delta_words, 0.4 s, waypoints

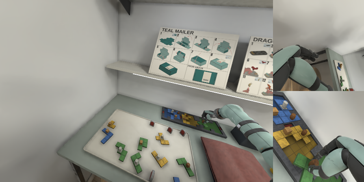R 543 448 469, -2 100 -1, 9 1 100, 6, tips 13 25 104, 13 51 105, 5 37 56. L -279 411 -207, 60 -15 78, 65 -47 -59, 81, tips 13 10 103, 18 -89 104, 3 -90 105. Base. Head -33 18. Camera 526, 6 49 87, 99 -12 0

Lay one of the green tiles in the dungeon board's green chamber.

R right 109 down 20 away 6 tipnear 1 cw 21 tipright 1 close 6t501505499i500494498m500500501 L right 0 tipaway 0 B500500500
